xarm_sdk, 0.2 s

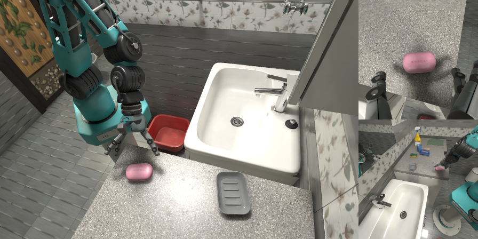R 378 86 995, 50 -28 -82, -46 -89 2, 106, tips 0 -64 122, 19 86 109, 0 63 123, -19 86 109. Camera 747 113 1518, -61 21 -76, 43 90 -10
arm.set_servo_cartesian([377.5, 86.0, 995.3, 178.8, -35.0, -26.9])
arm.set_gripper_position(850)
arm.move_thumb(0.0, -63.9, 121.8)
arm.move_index(19.3, 85.7, 108.8)
arm.move_middle(0.0, 62.7, 123.0)
arm.move_ring(-19.3, 86.1, 108.6)

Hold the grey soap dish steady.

arm.set_servo_cartesian([372.6, 84.9, 996.4, 179.4, -36.0, -28.8])
arm.set_gripper_position(848)
arm.move_thumb(0.0, -63.8, 121.9)
arm.move_index(19.3, 86.0, 108.5)
arm.move_middle(0.0, 62.6, 123.1)
arm.move_ring(-19.3, 85.9, 107.9)
